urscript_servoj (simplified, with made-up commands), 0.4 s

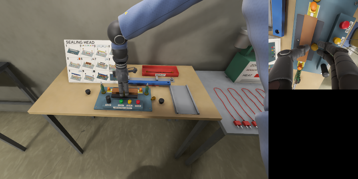R joints 122 14 -123 113 -56 19 0, 662 22 63, 0 0 -100, -100 -10 0, 24, tips 0 -24 177, 15 23 178, -15 23 179. Torso joints 601. Base. Head -4 43. Camera 139 -9 571, 72 -5 -69, -7 -100 0
servoj([2.1314, 0.2432, -2.1538, 1.9769, -0.9715, 0.3391, 0.0073])
rq_move(215)
set_thumb([0.000, -0.024, 0.177])
set_index([0.015, 0.023, 0.178])
set_middle([-0.015, 0.023, 0.179])
set_torso([0.601])
set_base([0.000, 0.000, 0.0000])
set_head([-0.0705, 0.7576])

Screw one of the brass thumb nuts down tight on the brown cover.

servoj([2.1885, 0.2050, -2.2313, 1.9859, -0.8686, 0.3637, -0.7949])
set_index([0.015, 0.022, 0.178])
set_middle([-0.015, 0.022, 0.179])
